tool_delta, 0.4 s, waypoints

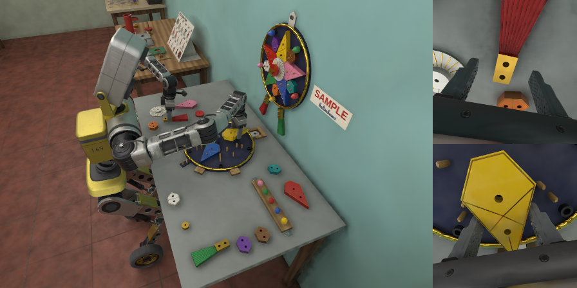R 101 845 947, 0 100 0, -36 0 93, 60. L -272 858 1108, -16 99 -3, 21 0 -98, 69. Base. Camera 900, 0 70 71, 100 0 0

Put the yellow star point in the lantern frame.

R500499501500500500497 L500500500 B500500500
